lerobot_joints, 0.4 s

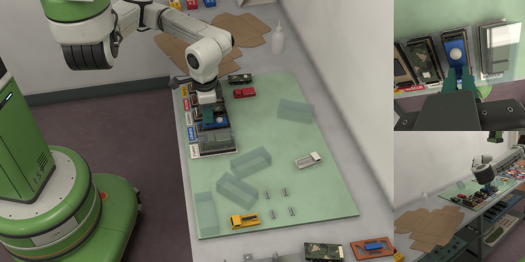R joints -101 74 103 133 -69 -92 -53, 556 149 76, 0 0 -100, 35 -94 0, 13. Torso joints 314. Base. Camera 802 -723 935, -22 67 -71, 97 23 -8
{"j1.pos": -101.4, "j2.pos": 73.8, "j3.pos": 103.0, "j4.pos": 133.0, "j5.pos": -69.4, "j6.pos": -91.7, "j7.pos": -53.5, "grip.pos": 14, "t1.pos": 313.5, "forward.pos": 0.0, "left.pos": 0.0, "turn_left.pos": 0.0}

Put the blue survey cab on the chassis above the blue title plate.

{"j1.pos": -100.8, "j2.pos": 74.5, "j3.pos": 101.2, "j4.pos": 133.7, "j5.pos": -71.2, "j6.pos": -92.6, "j7.pos": -54.1, "grip.pos": 14, "t1.pos": 313.2, "forward.pos": -0.1, "left.pos": 0.0, "turn_left.pos": 0.0}
